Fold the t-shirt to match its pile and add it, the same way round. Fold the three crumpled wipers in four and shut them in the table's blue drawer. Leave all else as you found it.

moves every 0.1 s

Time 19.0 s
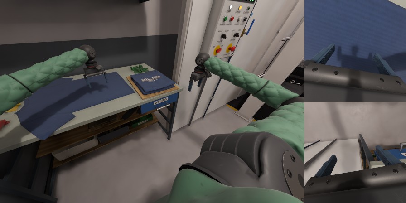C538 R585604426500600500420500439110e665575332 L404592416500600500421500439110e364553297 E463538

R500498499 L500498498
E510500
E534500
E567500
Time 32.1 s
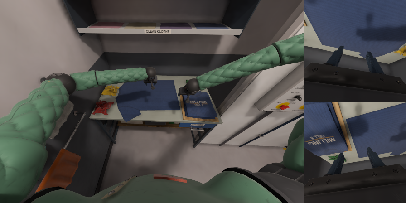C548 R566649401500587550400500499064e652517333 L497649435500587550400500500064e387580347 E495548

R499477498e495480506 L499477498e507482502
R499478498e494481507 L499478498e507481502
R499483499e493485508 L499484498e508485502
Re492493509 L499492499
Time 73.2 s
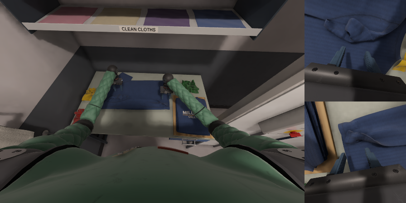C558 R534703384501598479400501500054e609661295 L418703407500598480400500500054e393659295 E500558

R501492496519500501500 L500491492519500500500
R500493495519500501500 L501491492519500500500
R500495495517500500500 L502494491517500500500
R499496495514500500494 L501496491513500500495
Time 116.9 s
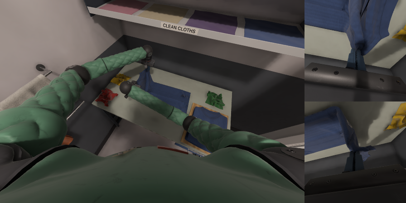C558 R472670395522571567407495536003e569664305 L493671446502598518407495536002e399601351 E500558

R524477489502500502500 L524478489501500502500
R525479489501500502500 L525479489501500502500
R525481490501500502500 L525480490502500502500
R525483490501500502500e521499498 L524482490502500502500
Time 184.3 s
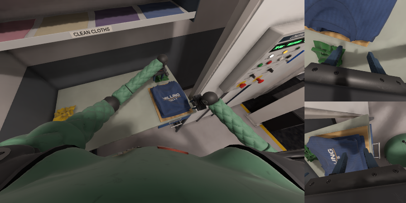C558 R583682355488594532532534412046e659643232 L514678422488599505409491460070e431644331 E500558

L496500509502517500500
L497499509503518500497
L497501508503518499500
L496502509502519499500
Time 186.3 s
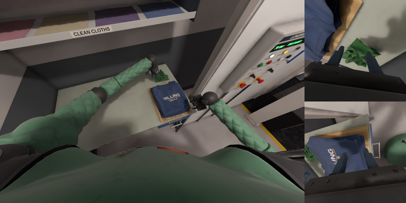C558 R583682355488594532532534412046e659643232 L508688442517597516437498578061e414631339 E500558

L498501504500514499500
L498502504501513499500
L498501503500512498500
L498500502500512498500
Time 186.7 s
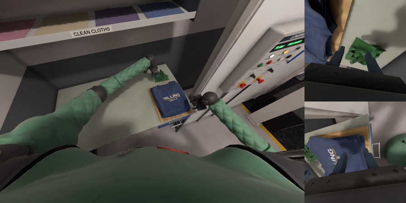C558 R583682354488594532532534412046e659643232 L508689444521597513452499588058e414629340 E500558

L498499501500511498500
L499500500500509499500
L499499499500505499497
hold
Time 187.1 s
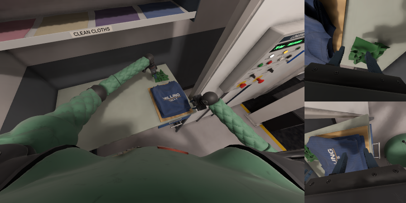C558 R583682354488594532532534412046e659643232 L508689445524597509465500594057e414628341 E500558

hold
hold
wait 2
L500502501500500501500
L500505503499500502497
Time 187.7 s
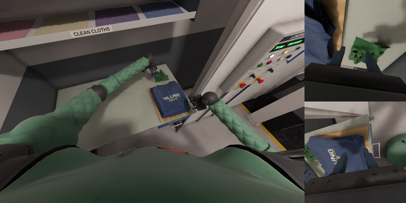C558 R583682354488594532532534412046e659643232 L507690445524597509465500594055e414628341 E500558

L502510506499500503500
L503514508499500503500
L503517510500500503500
L503519511500500503496
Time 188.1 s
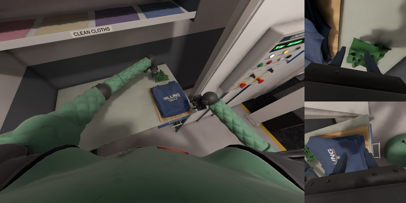C558 R583682354488594532532534412046e659643232 L509696448520598507466500594052e422627344 E500558

L503521511499500503500
L504521510499500503500
L503519507500500503500
L502517505500500503500
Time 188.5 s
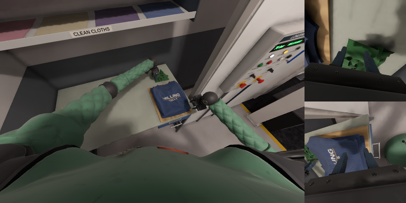C558 R583682354488594532532534412046e659643232 L510706453516599506466500594048e432626346 E500558

L502513502
L501511501500500500497
L500510499
L500509499
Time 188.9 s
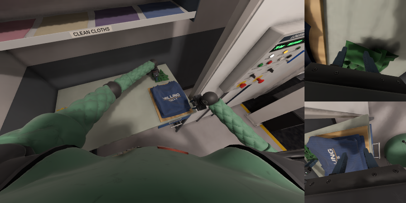C558 R583682354488594532532534412046e659643232 L511712454515599505466500594045e438626346 E500558

L500508499
L500507499
L500505499
L499503499
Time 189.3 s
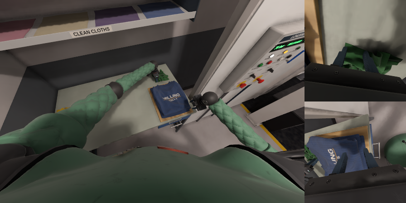C558 R583682354488594532532534412046e659643232 L512715454515599505466500594045e440626346 E500558

hold
hold
hold
L499502498500500500495
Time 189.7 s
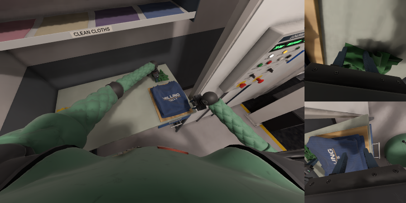C558 R583682355488594532532534412046e659643232 L512715455515599505466500594045e441626347 E500558

hold
hold
hold
L499502498500500500494
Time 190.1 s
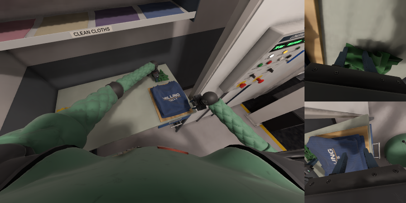C558 R583682355488594532532534412046e659643232 L512715455515599505466500594036e441626346 E500558

hold
hold
hold
L498502498500500499493
hold
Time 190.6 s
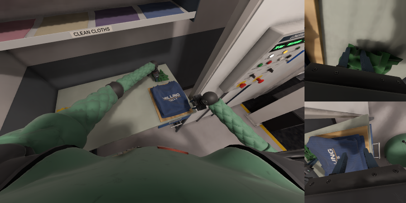C558 R583682355488594532532534412046e659643232 L512715455514599505466500594029e441626347 E500558

hold
hold
L498502498500500500494
hold
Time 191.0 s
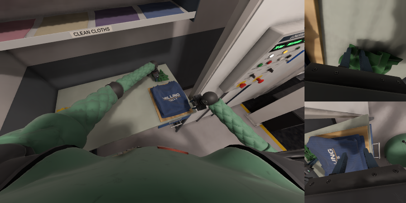C558 R583682355488594532532534412046e659643232 L512715455515599505466500594024e441626346 E500558

hold
hold
L498502498500500500494
hold
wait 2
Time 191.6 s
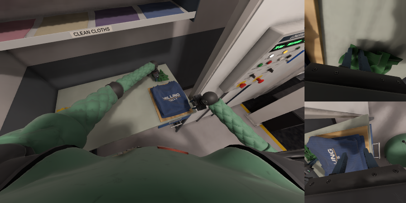C558 R583682355488594532532534412046e659643232 L512715455515599505466500594019e441626346 E500558

L498502498500499500494
hold
L499502498500500500500
hold
L498502498500500500493
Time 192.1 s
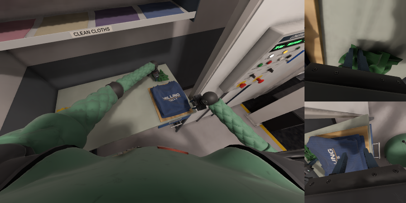C558 R583682355488594532532534412046e659643232 L512715455514599505466500594013e441626346 E500558

L498502498500500500493
hold
hold
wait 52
L496498498501500499500
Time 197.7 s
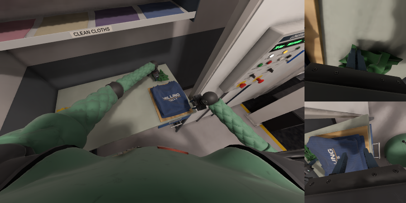C558 R583682355488594532532534412046e659643232 L512715455514599505466500594004e441626346 E500558

L494493498503500497500e493500501
L492486498504500496495
L491481498504500496500
L492483497504500497500
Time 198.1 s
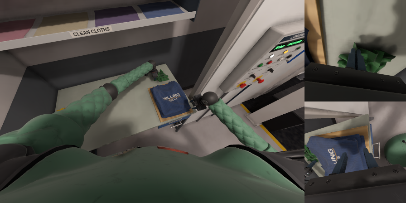C558 R583682354488594532532534412046e659643232 L509710454519598511466496594003e431628344 E500558

L493486498504500497500
L497491498
hold
R499499499
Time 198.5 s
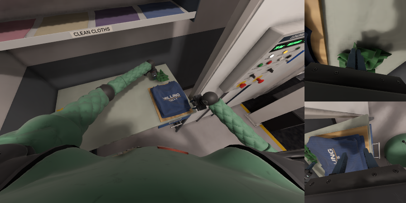C558 R583682355488594532532534412046e659643232 L508708454521597513466495594003e427629343 E500558

hold
hold
hold
hold
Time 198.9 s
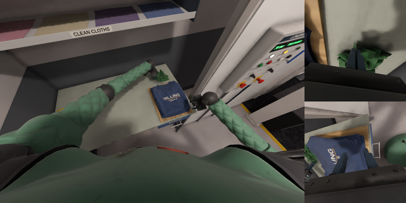C558 R583682354488594532532534412046e659643232 L508708454521597513466495594003e426629343 E500558

L499498499 B500501501
B499507509
B497517525
B495529542
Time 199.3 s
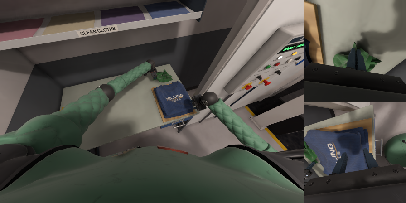C558 R581683354487594532531535412046e657643229 L506708454520597513466494594003e426629344 E500558

B493538555
B492544563
B491545566
B492543563
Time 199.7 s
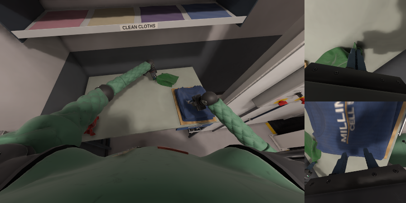C558 R583681354488594532532534412046e663643228 L508708453522597513466495594003e432629344 E500558

B493538556
B495528542
B497516524
hold
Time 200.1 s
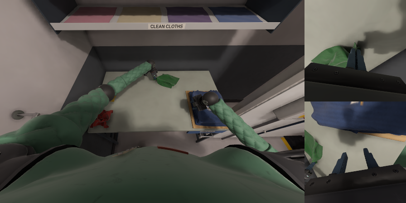C558 R585682354489594532532534412046e663643231 L510708454522597513466495594003e430629344 E500558

hold
hold
hold
hold
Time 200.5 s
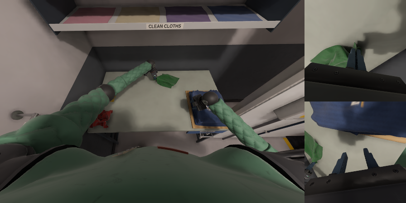C558 R582682354488594532532534412046e658643231 L508708454521597513466495594003e426629343 E500558

hold
hold
hold
R500499499 L500498499
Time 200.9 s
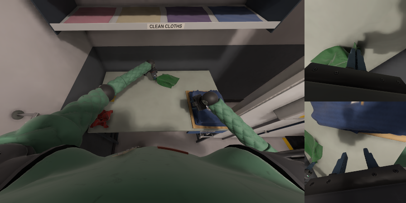C558 R583682354488594532532534412046e660643232 L508708454521597513466495594003e427629343 E500558

L500498499e513503499
Le519511494
Le524516490
R499498499 Le526517488
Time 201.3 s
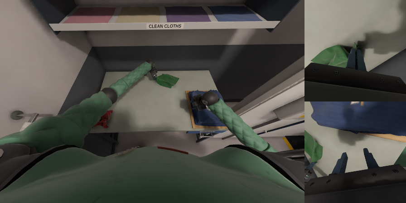C558 R582682354488594532532534412046e659643232 L508707454521597513466495594003e429634340 E500558

Le528515489
Le529513490
Le530511491
Le530509491
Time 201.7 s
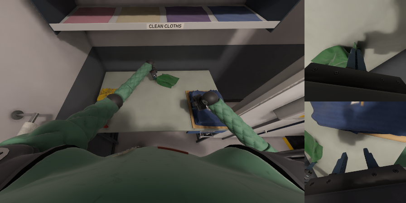C558 R583682354488594532532534412046e659643232 L508708454521597513466495594002e438641334 E500558

Le531507492
Le532506493
L499498499e532504493
Le529502495
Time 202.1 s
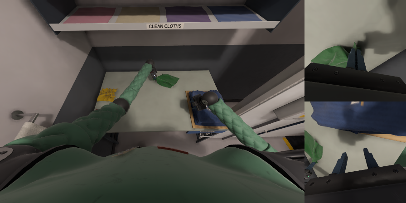C558 R583682354488594532532534412046e659643232 L507708454521597513466495594002e448646329 E500558

hold
hold
hold
L499498499
hold
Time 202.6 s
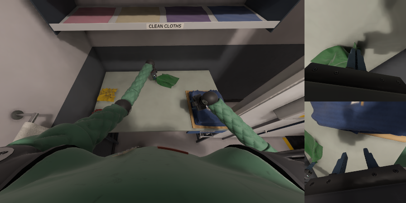C558 R582682355488594532532534412046e659643232 L507708454521597513466495594002e452647327 E500558

hold
hold
hold
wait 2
R497499501499500500500 L498498496500501500500
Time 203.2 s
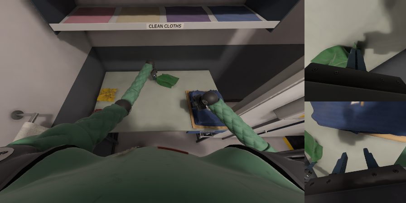C558 R582682355488594532532534412046e659643232 L508708454521597513466495594002e452647327 E500558

R495500503498501501500 L496498492501502500500
R492500507498502501500 L493499486501502501500
R489501511498502501500 L491500481500502501500
R486502515497502501500 L488500475500503501500
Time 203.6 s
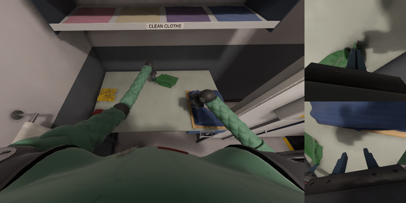C558 R579683358487595529529532410046e656646237 L505708448520597513469493595002e449652323 E500558

R483503517497502501500 L487499471501504501500
R481504520497502502500 L485500466501504501500
R479505522497502502500e474519531 L484500463501504501500
R478505525496502502500e471519534 L483501460501504501500e484519471
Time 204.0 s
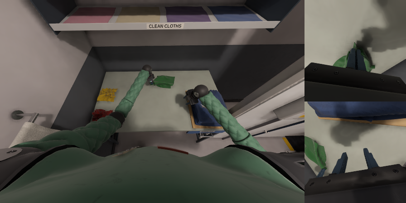C558 R573685366486596526526528408046e648653247 L500708436519597514474491596002e440661311 E500558

R477505525496503502500 L482501459500504501500
R476506527496503502500 L481501458500504501500
R476506527497503502500 L480500457501505502500
R476506527497503502500 L481500457501505501500
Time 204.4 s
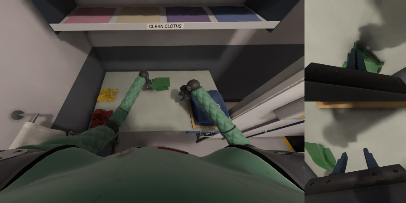C558 R562689379483597520521523405046e637659260 L492709416518597514481489598003e431669296 E500558

R477505526496503502500 L482500458501504501500
R477505525496502502500e470510531 L483501460501504501500
R479504524497502502500 L484501462501504501500
R480505521497503502500 L484500465500504501500e483507475
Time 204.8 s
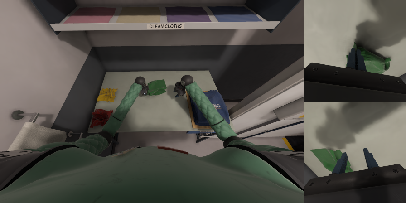C558 R554691388481597515518519403046e626663272 L486709402517597515486487598003e421674282 E500558

R483504519497503502500 L485499469500504501500e486505478
R485503516498502502500 L489500474501504501500
R488502513498502502500 L490500477501503501500
R491500508498502502500 L493499484501502501500
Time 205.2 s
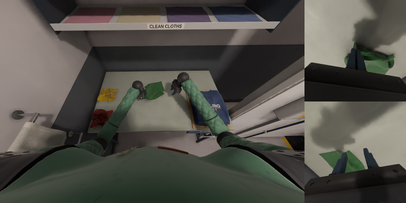C558 R548693396479597512514515402046e618664279 L482710391516597515491486599003e415676272 E500558

R494500505498502501500 L495499489500502500500
L498499495500502500500
hold
hold
hold
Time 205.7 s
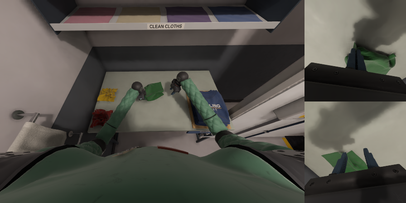C558 R547693397478597511512514402046e616665281 L481710388516598515494486599003e413676270 E500558

hold
hold
R498498500
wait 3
R496500500500496500494
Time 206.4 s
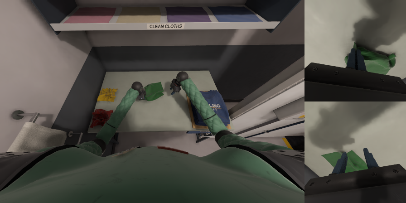C558 R547693398478597511512514402046e616665281 L481710388516598515494486599003e413676270 E500558

R491503501499492499488
R485506504499489499500
R480510506499487498482
R476512507499486498500
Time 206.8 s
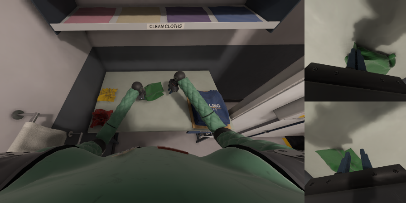C558 R541697399478597506526512404028e614663287 L481710389516598515494486599003e413676270 E500558

R475513507499486498494
R475515507499485498500
R476515507499486497494
R481514507499488498500
